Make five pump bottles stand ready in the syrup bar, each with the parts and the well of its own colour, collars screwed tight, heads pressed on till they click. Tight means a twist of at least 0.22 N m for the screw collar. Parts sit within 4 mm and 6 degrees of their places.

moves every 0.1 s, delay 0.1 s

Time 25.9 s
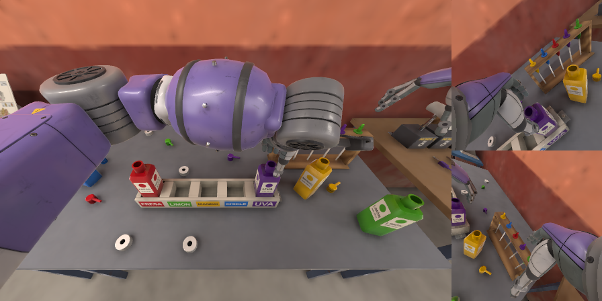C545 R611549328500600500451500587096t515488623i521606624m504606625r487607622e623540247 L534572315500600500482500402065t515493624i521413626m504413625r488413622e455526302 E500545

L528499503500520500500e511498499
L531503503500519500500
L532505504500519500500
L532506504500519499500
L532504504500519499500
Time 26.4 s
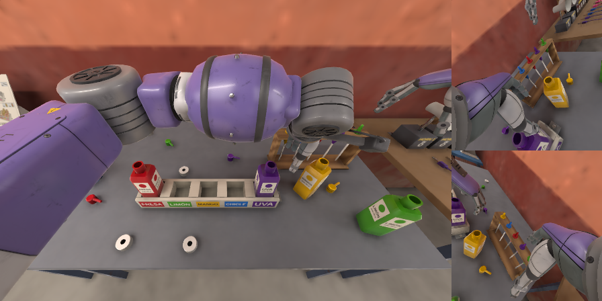C545 R611549328500600500451500587096t515488623i521606624m504606625r487607622e622540247 L551572317499600500447499415065t515493624i521413626m504413626r488413622e462527301 E500545

L532504504500519499500
L532504504500519499500
L531504504500518499500
L529504503501517499500e520503496
L524504502501514499500
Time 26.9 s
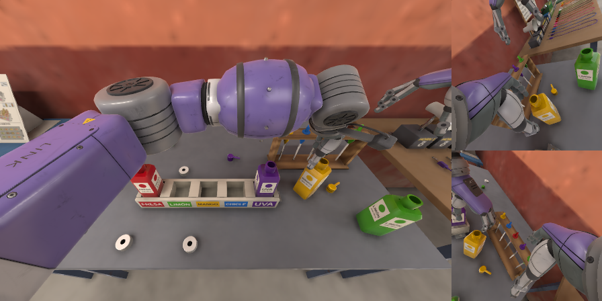C545 R611549328500600500451500587096t515488623i521606624m504606625r487607622e622540247 L565574318500600499424499435065t515493624i521413626m504413626r488413622e470530300 E500545

L516502502500510500500
L509501501500505500500
hold
hold
L500502500
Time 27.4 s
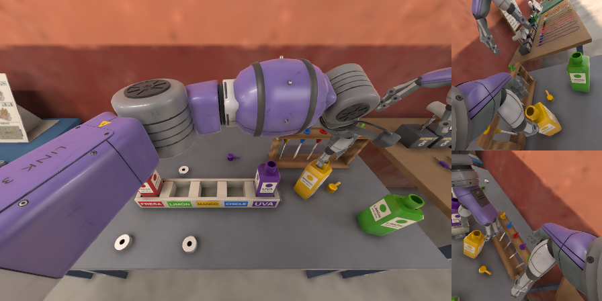C545 R611548328500600500451500587096t515488623i521606624m504606625r487607622e622540247 L572574319500600500416500445065t515493624i521413626m504413626r488413622e476530298 E500545

L500514500
L500527500
L500533500
L500531500t500497500i500502500m500503500r500502500
L500524500t500492500i500507500m500508500r500508500
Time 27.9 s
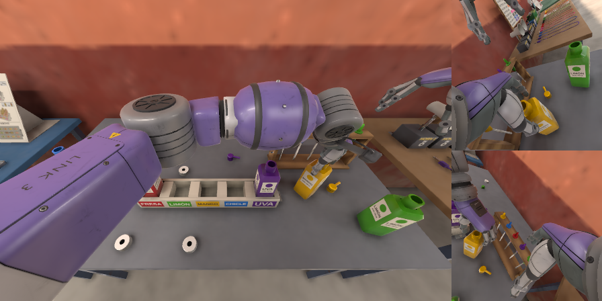C545 R611548328500600500451500587096t515488623i521606624m504606625r487607622e622540247 L572585319500600500416500445065t515493624i521414626m504413626r488413622e476535298 E500545

L500514500t500488500i500511500m500512500r500511500e500505499
L500506500i500510500m500506500r500506500
Lt500501500i500500499m500501500r500500499
Lt501487498i500505499m500504498r500502499
Lt502473495i500513498m500508498r500503499
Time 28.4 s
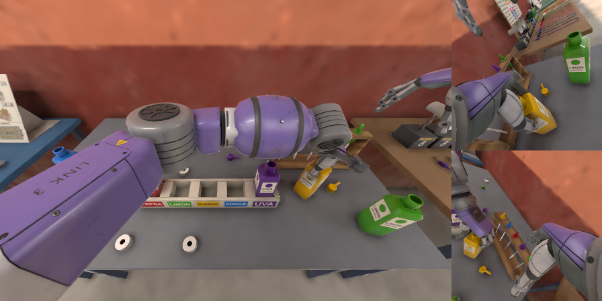C545 R611549328500600500451500587096t515488623i521606624m504606625r487607622e622540247 L572590319500600500416500445052t515487624i521421625m504421626r488420621e476538297 E500545

L499499499t503464491i500519497m500511497r500505500
L500485500499498500500
L500469500499496500500t503464490i499521496m500514497
L501450500500493499500r500505499
L500441499501491500500t502465490m500513497e503463500
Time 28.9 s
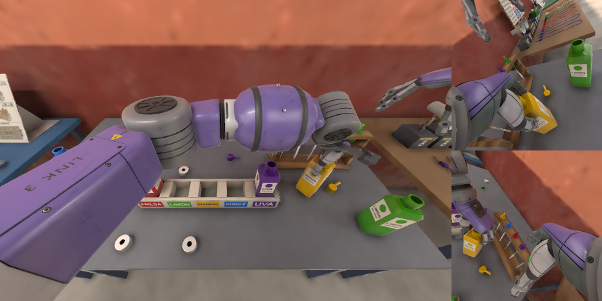C545 R611549328500600500451500587096t515488623i521606624m504606625r487607622e622540247 L571582319500600499419499442049t516485624i521421625m504421625r487421622e476536297 E500545

L498439500500490500500t501467491i500519496m501512497e504452498
L494439502500489500500t500470493i500518497m501511498e501447496
L484444506500487500500t499473494i500516498m501510498r501503500e490450495
L472451510500487500500t499474495i500515498m500509498e481460497
L460464515500487500500t498476495i500514498e469473501
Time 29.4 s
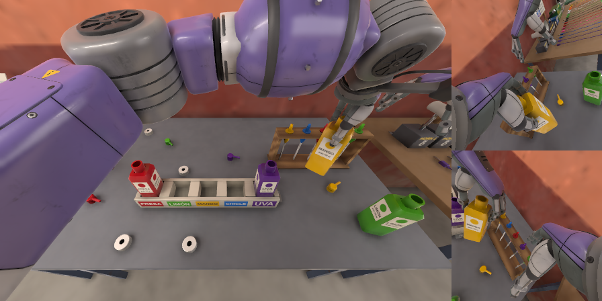C545 R611548328500600500451500587096t515488623i521606624m504606625r487607622e622540247 L565550321501600500434500425049t516486625i521421626m504421626r488421622e473509296 E500545

L451479517500487501500t498478496i500513498
L446489518500488501500t499478496i500512498m500508498
L444496516500490500500t500477495i500513498
L442499511500490500500t500474495i500514498m501509498e451498501
L442499505500489501500t501472494i499515498m501510498
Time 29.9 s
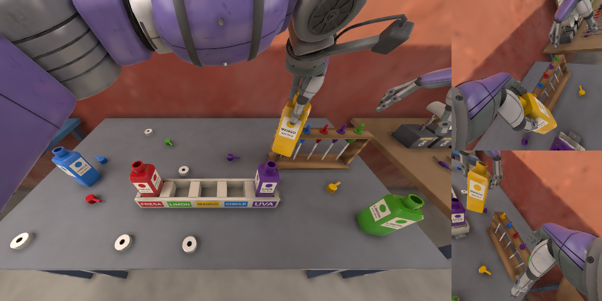C545 R611549328500600500451500587096t515488623i521606624m504606625r487607622e622540247 L541545329501600500449501414049t515486624i521422625m504421626r488421622e455506298 E500545

L442498498500489501500t501470493i499516497r500504499
L444499491499489501500
L445499484499489500500m500510497
L444500479499489500500
L446506476500488501500
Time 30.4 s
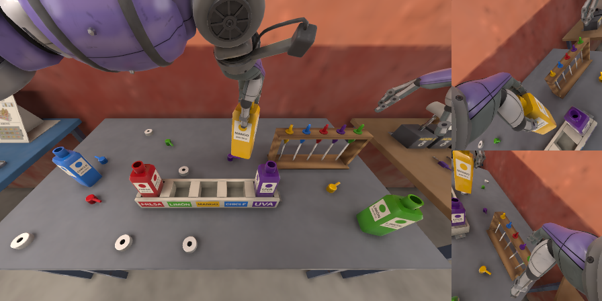C545 R611549328500600500451500587096t515488623i521606624m504606625r487607622e622540247 L508546324501600500469501405049t515486624i521422625m504422626r488421621e424507293 E500545

L450514477500487501500t501471494m500510498
L459528480499486501500
L467540484499487501500t500472494i500515498m500509498r500503500
L480548490499489501500t500473494i500514498e489522499
L491546495499491501500t500474495e499519503
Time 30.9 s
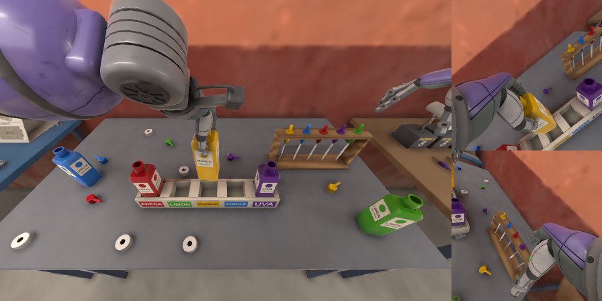C545 R611549328500600500451500587096t515488623i521606624m504606625r487607622e623540247 L488562315501600500492500400049t514486625i521422626m504422626r487421622e410515288 E500545

L497537498499493500500i500513498
L499525499500495500500t500475495
L500511500
hold
hold
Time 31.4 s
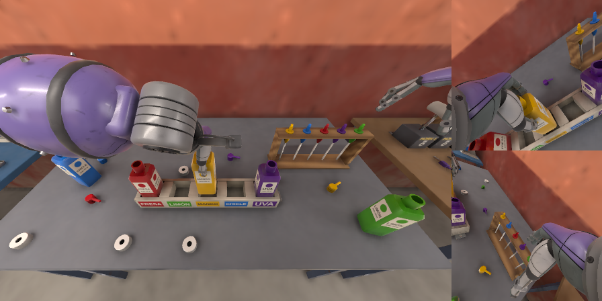C545 R611548327500600500451500587096t515488623i521606624m504606625r487607622e622540247 L487573314501600500499500400049t514486625i521422626m504422626r487421622e411520289 E500545

Lt501474495i500514498
L500499500
L501502500500500501500
L501505501
L501507501500500501500
L500509500
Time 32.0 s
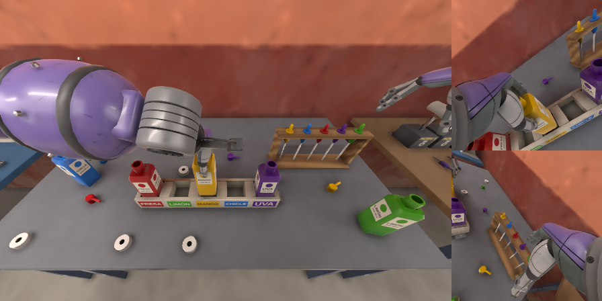C545 R611548327500600500451500587096t515488623i521606624m504606625r487607622e622540247 L488575315500600500499500400049t515486625i521422626m504422626r487421622e412521290 E500545

L500513500
L500517500
L500518500
L500516499e502507501
L500512499e500506500
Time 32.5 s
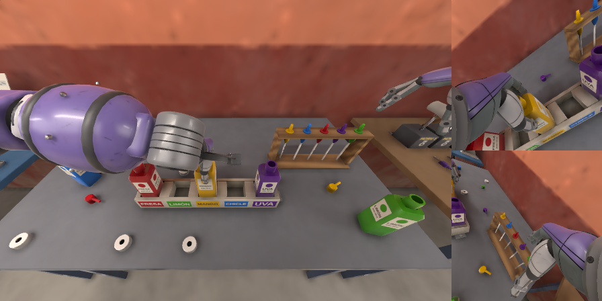C545 R611548327500600500451500587096t515488623i521606624m504606625r487607622e622540247 L488583315499600500499500400049t515486625i521422626m504422626r487421622e412526290 E500545

L500508500e500504500
L500504500e500502500
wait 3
L500501500t500486498i500507499m500505499r500502500
Lt500501500i500501500m500501500r500501500
Li500499500m500499500r500499500
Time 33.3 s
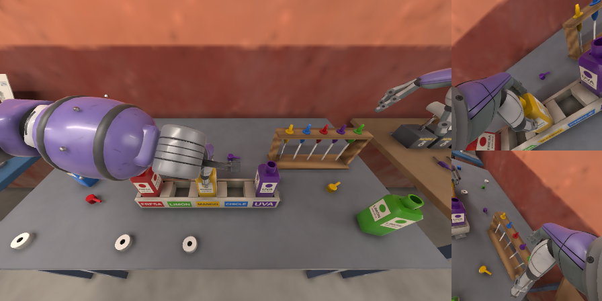C545 R611549328500600500451500587096t515488623i521606624m504606625r487607622e622540247 L488587315499600500499500400052t514489625i521421626m504421626r487421622e412528291 E500545

Lt500501500i500498500m500498500r500498500
Lt500501500i500498500m500497500r500497500
Lt500502500i500497500m500497500r500497500
Lt500503500i500497500
Lt500502500i500498500
L500492500t501494500i500505500m500506500r500505500
L500478500t501493500i500505500
L500462500500501499500t500503500i500496500m500495500r500495500e495475496
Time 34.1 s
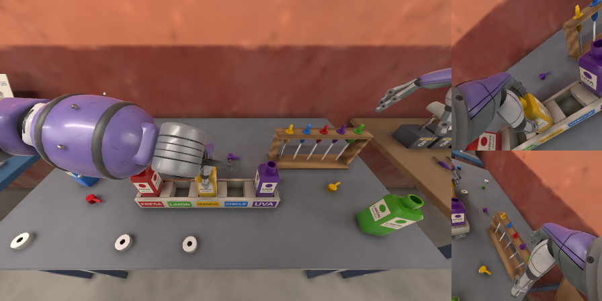C545 R611549328500600500451500587096t515488623i521606624m504606625r487607622e622540247 L488584315499600500499500400052t515488625i521420626m504421626r487421622e412526291 E500545

L500449500500503499500t500505500i500493500m500492499r500492500
L494446501500504500500
L483451502500504500500m500498500
L468465505500504500500
L454487507499505500500
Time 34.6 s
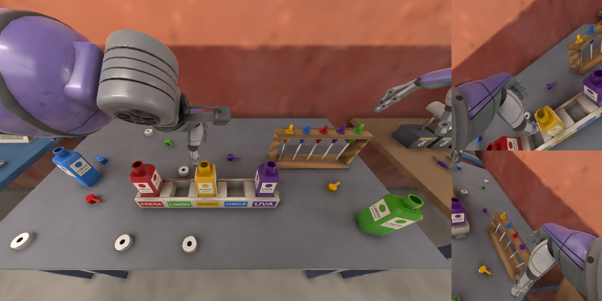C545 R611549328500600500451500587096t515488623i521606624m504606625r487607622e622540247 L483561315500600500494500400064t515493625i521414626m504413625r487413622e407515286 E500545

L445501508499505500500e454512455
L443508508500504500500e457514451
L444509508500503500500e465514452
L443509508500503500500e470515451
L443509509500504501500e476513453
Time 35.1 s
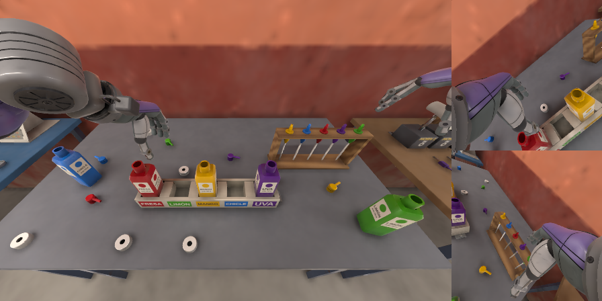C545 R611549328500600500451500587096t515488623i521606624m504606625r487607622e622540247 L452562320501600500486500401064t515493625i521414626m504414626r487413622e382521258 E500545

L444509508500504501500
L443509508500504500500
L443509508500504500500
L443509509501504500500
L444509509501504500500
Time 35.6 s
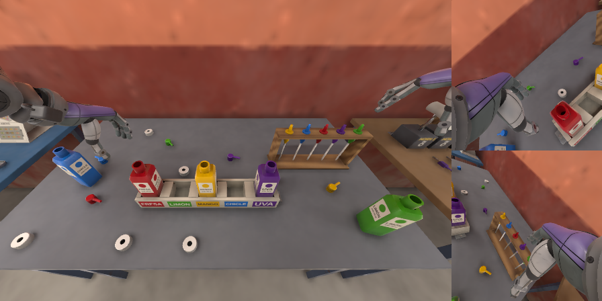C545 R611549328500600500451500587096t515488623i521606624m504606625r487607622e622540247 L426566324500600499479500402064t515493625i521414626m504414626r487413622e376526242 E500545

L444509508500504501500
L443509508500504501500
L444509508500504500500
L443509508500503500500
L447508508500503501500
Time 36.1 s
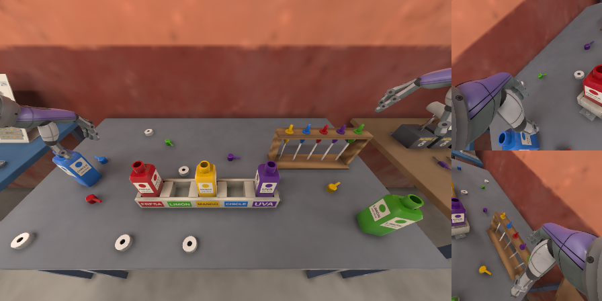C545 R611549328500600500451500587096t515488623i521606624m504606625r487607622e622540247 L396571328501600499472500404064t515493625i521414626m504414626r487413622e375528233 E500545

L450508508500504501500
L457507507
L469505505501502501500
L482503503
L492501501
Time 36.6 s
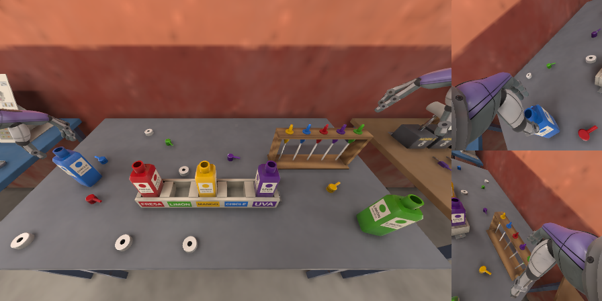C545 R611549328500600500451500587096t515488623i521606624m504606625r487607622e622540247 L374575332500600500467500406064t515493625i521414626m504414626r487413622e375528237 E500545

hold
hold
hold
L500513499500499500500
L500527499
L500535499499499500500
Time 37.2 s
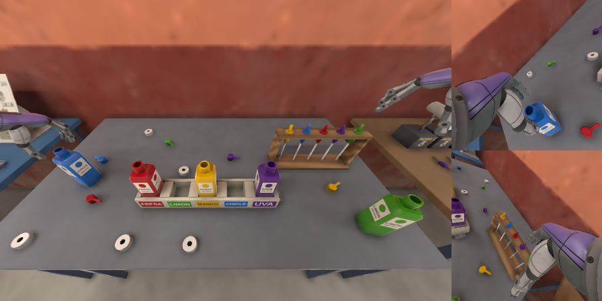C545 R611549328500600500451500587096t515488623i521606624m504606625r487607622e622540247 L373578332500600500468500405064t515493625i521414626m504414626r487413622e375529237 E500545

L500532500t500498500i500501500m500503500r500502500
L501522500t500492500i500507500m500509500r500508500
L501514500t500489500i500511500m500511500r500512500
L500507500t500490500i500510500m500506500r500505500
Lt500501500i500500499m500501500
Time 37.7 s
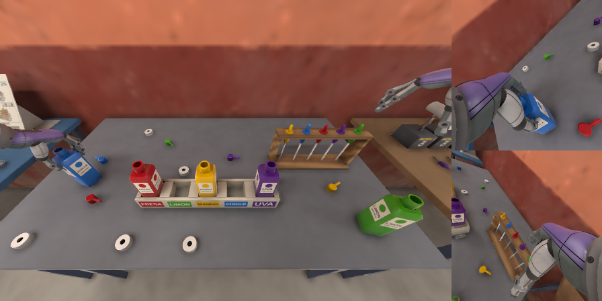C545 R611549328500600500451500587096t515488623i521606624m504606625r487607622e622540247 L373590332500600500468500405051t515487625i521421626m504421626r487421622e375531238 E500545

Lt501487499i500505499m501504499r500502499
Lt502473495i500513498m501508498r501504499
L499499499t503463490i499520496m500512496r501505499
L500487499500499500500m500512497
L503474500t502464490i499521496m500514497
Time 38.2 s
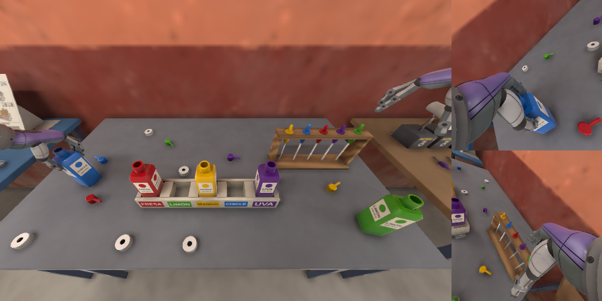C545 R611549328500600500451500587096t515488623i521606624m504606625r487607622e622540247 L373590332500600499468499405049t516485625i521421625m504421625r488421621e375531238 E500545

L519469502501498500500
L537473503501497500500t501466491i500520496m501513497
L550484504500497500500t500469492i500518497m501512497r500504500
L554490505500497500500t500472493i500516497m501511497
L556495505500497500500t500475495i500515498m500510498r500503500
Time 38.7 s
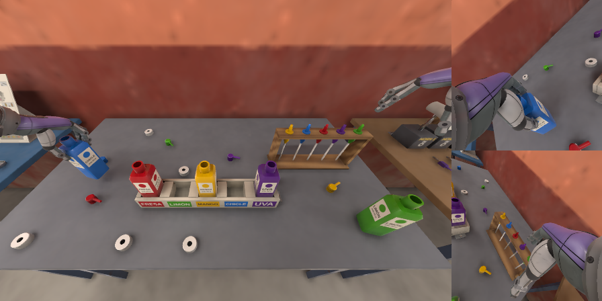C545 R611549328500600500451500587096t515488623i521606624m504606625r487607622e622540247 L392579333500600500473500404049t516486625i521421625m504422626r487422622e375529237 E500545

L554494504500497499500t499477495i500514498m500509498
L556494504500497499500i500513498
L556495504500497499500t499478496e505496523
L556495504500497500500t500476495e507497525
L556494504500497500500t500473495i499515498m500510498r500504499e509498529
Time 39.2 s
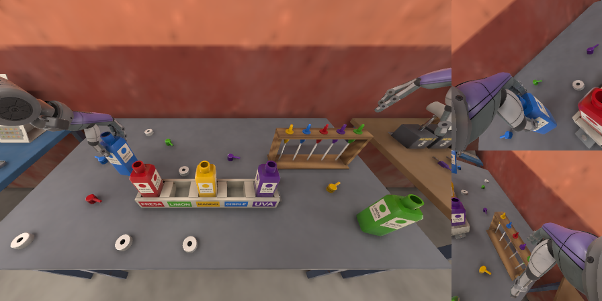C545 R611549328500600500451500587096t515488623i521606624m504606625r487607622e622540247 L418577335500600500478500402049t516486625i521422625m504422626r487421622e377529244 E500545

L556495504t500472494e512500533
L555495504500498500500t500471493i500516497m501511497e515499535
L554495504500497500500e519499538
L555495504500497500500m501510497e523498540
L554495504500497500500t500472494i499515498e526498540
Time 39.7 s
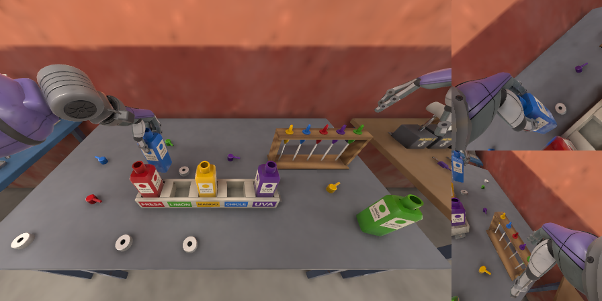C545 R611549328500600499451501587096t515488623i521606624m504606625r487607622e622540247 L449575337500600499483499401049t515486624i522422625m504422626r487422621e386529266 E500545

L556493504501497499500e532497541
L555495504500497500500e535498540
L556495504500497500500e539497539
L555495504500497500500t500473495i500514498m500509498e540496535
L554494504e544496532
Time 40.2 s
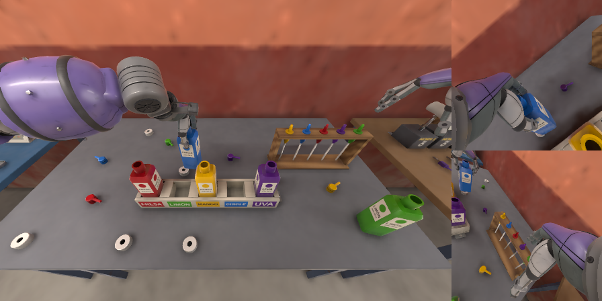C545 R611549328500600500451501587096t515488623i521606624m504606625r487607622e622540247 L475573339500600500488500401049t515487624i521422626m504422626r487422621e401528282 E500545

L555494504500498500500t500474495i500513498r501503500e548496530
L554495502501497500500e550496526
L553495492501496500500e547496521
L547493481501496500500e541494515
L533494464500497500500e528495509
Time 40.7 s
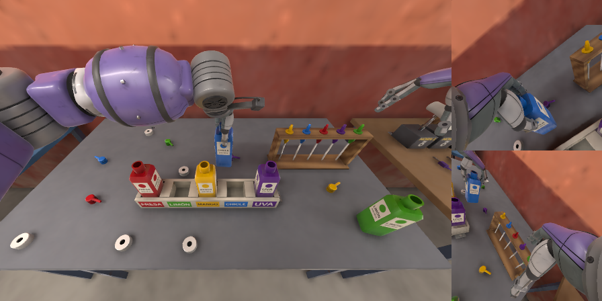C545 R611549328500600500451501587096t515488623i521606624m504606625r487607622e622540247 L505571337500600500495500400049t515487624i521422626m504422626r488422622e429525298 E500545

L517494453500497500500e515495504
L504497451e506496501
L501500455500498500500e506498501
L500507471499498500500e505503501
L500512485
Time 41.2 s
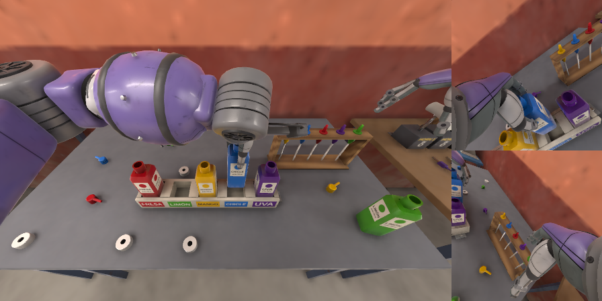C545 R611549328500600500451500587096t515488623i521606624m504606625r487607622e622540247 L510571317500600501499501400049t515487624i521422626m504422626r488422622e434525300 E500545

L499509496
L499503499
hold
hold
L500502500
L500505501
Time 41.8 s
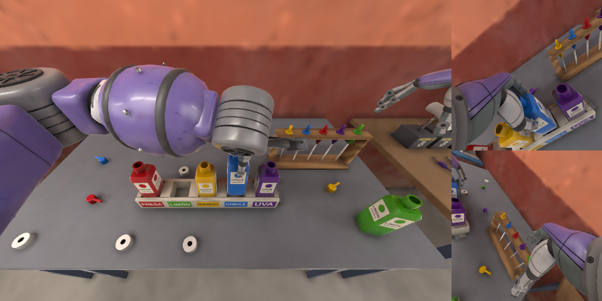C545 R611549328500600500451500587096t515488623i521606624m504606625r487607622e622540247 L510574314500600500499500400049t515487624i521422626m504422626r488422622e434527300 E500545

L500508501t502474495r500503499
L500509500
L500513500
L500516500
L500518500
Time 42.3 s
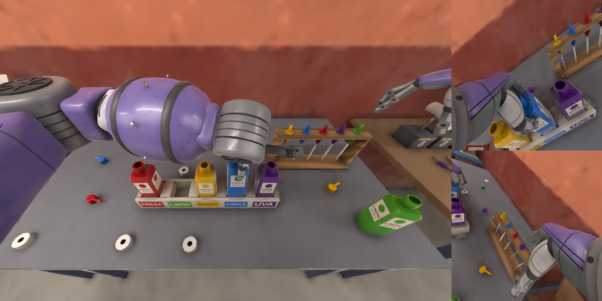C545 R611549328500600500451500587096t515488623i521606624m504606625r487607622e622540247 L510579315500600500499500400049t516487625i521422626m504422626r488422621e434530300 E500545

L500516500
L500513499e501506500
L500508499e499501501
L500503500
L500500500
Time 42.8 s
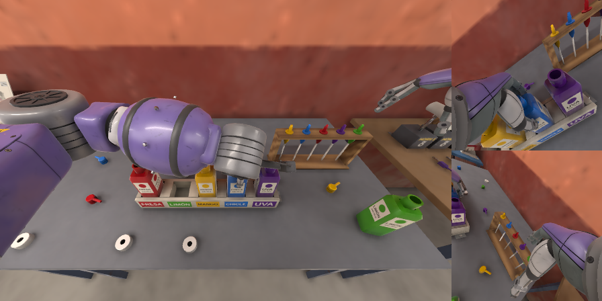C545 R611549328500600500451500587096t515488623i521606624m504606625r487607622e622540247 L510587314500600500499500400049t516487625i521422626m504422626r488422621e435533300 E500545

hold
Lt500473495
L500499500
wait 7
Lt501474495r500502500
L500500500t500487498i500506499m500504499r500501500
Lt500501500i500499500m500499500r500500499
Lr500499500
Lt500501500i500498500m500498500r500498500
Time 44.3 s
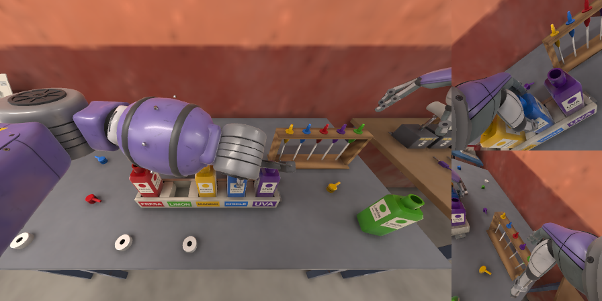C545 R611549328500600500451500587096t515488623i521606624m504606625r487607622e622540247 L510587315500600500499500400054t515489625i521420626m504420626r488420621e435533300 E500545

Lt500501500i500498500m500498500r500497500
Lt500503500i500497500m500497500r500496500
Lt500503500m500497500r500498500
Rm500499500 Lt500502500i500498500
R500500497500503500500t500506501i500494501m500494500r500494500 L500491500t500503500i500495500m500495500r500496500
R500500492500507500500t500511501i500489501m500488500r500488500 L500477500t500502500i500496500m500496500
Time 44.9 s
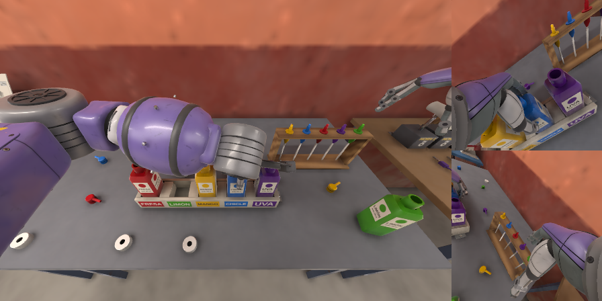C545 R611549327500600500452500588096t515489623i521604625m504605625r488605622e623539246 L510586315500600500499500400061t515492625i521416626m504416626r488417621e435533299 E500545

R500503486501511500500t500512501i500488501m500488500r500488500e510484468 L500467500500501500500t500501500
R500509482501512500500t500513500i500488500m500488500r500488500e513458449 L499465499500503500500
R498513480500511500500t500505500i500498500m500499500r500494500e508432443 L499465499500504500500
R497516478500512500500t500501500i500500499m500499500r500499500 L489466501500504500500
R498519474500515501500t500503500i500497500m500496500r500497500 L472472504500505501500
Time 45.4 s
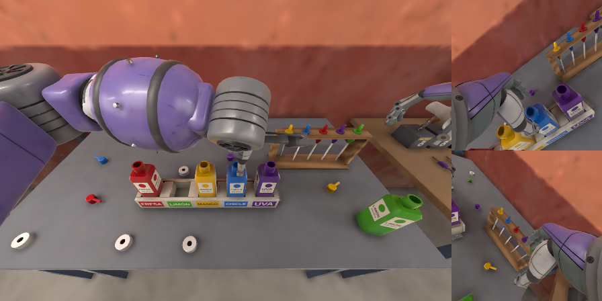C545 R611553320501600500468500595072t515504624i521591626m504592625r488590622e626524228 L509570315500600500495500400065t515493625i521414626m504413626r488414621e433526300 E500545

R499524469500518501500t500515500i500492501m500495500 L456479506500507501500
R499524467500519501500t500501500i500497500m500499500r500499500 L447486506500507500500
R499524466500519501500t500502500i500498500m500498500r500499500 L443490506500507500500e438500465
R498524467500518500500t500495500i500501500r500499500 L444493506499506500500e442500460
R498523469500518500500 L444493507499506500500
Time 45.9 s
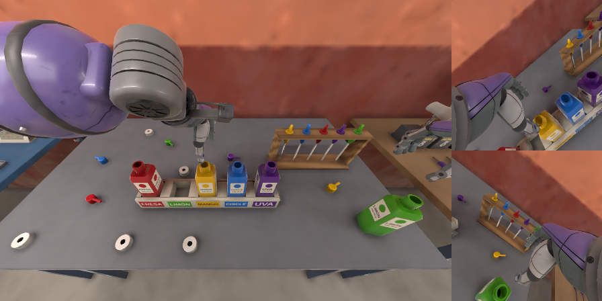C545 R610565303500600500500500600063t515509625i521586626m504588625r488588622e620499209 L485561318500600500483500401065t515493625i521414626m504413626r488414621e409522288 E500545

R498520472500516500500 L444493507500506500500
R498518476500514500500 L444493507500506500500
R499513482500510500500 L443492507500506500500
R499508490500506500500 L443492507500506500500
R500504496499503500500 L443493507500506501500
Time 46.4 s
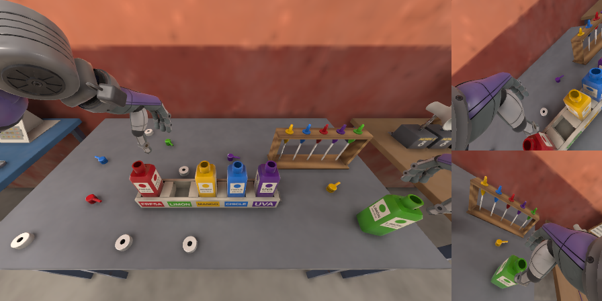C545 R609574291500600501523499597064t515507625i521586626m504586625r488587622e614490202 L456557321500600500473500404065t515493625i521414626m504413626r488414621e385524264 E500545

L444494507500507501500
L445493506500507500500
L445493506500506500500
L444493507500506501500
L445493507500506501500
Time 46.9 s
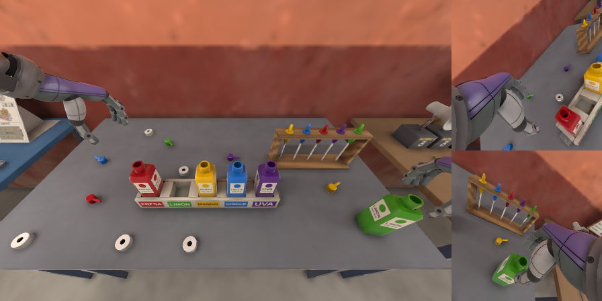C545 R609574291500600500525500597064t515507625i521586626m504586625r488587622e614491202 L424553325500600500461500408065t515493625i521414626m504413626r488414621e376526242 E500545

L444493507500506500500
L446493506500506500500
L448494506500506501500
L457495505500505501500
L469496504500504501500
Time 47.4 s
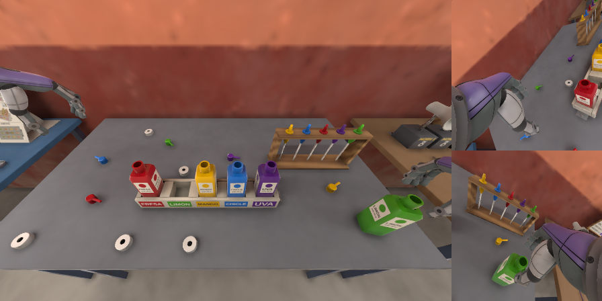C545 R609574291500600500525500597064t515507625i521586626m504586625r488587622e614491202 L397550328500600500451500413065t515493625i521414626m504413626r488414621e376526240 E500545

L481497502
L492499501
hold
L500500500500500500500
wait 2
R500514500
